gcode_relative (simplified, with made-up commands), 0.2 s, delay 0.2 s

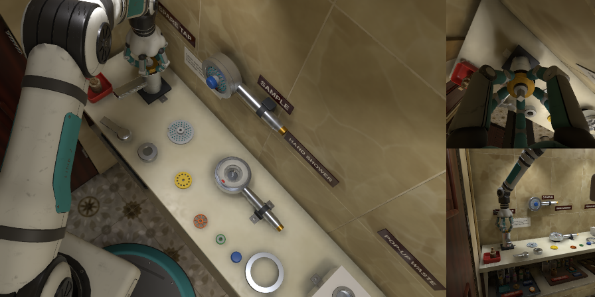R 696 188 136, 0 0 -100, -63 -77 -1, 45, tips 0 -31 146, 30 -10 146, 18 25 146, -18 24 146, -28 -10 146. Camera 140 -204 1073, 39 8 -92, 41 -91 10

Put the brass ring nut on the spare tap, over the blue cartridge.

G91 G1 X-0.1 Y-0.1 Z0.3 A0.0 B0.0 C6.0 S51.3
M100 (thumb) 0.0 -2.7 -0.1
M100 (index) 2.3 -1.0 0.4
M100 (middle) 2.7 2.5 0.3
M100 (ring) -2.7 2.2 0.2
M100 (little) -2.4 -1.1 -0.1
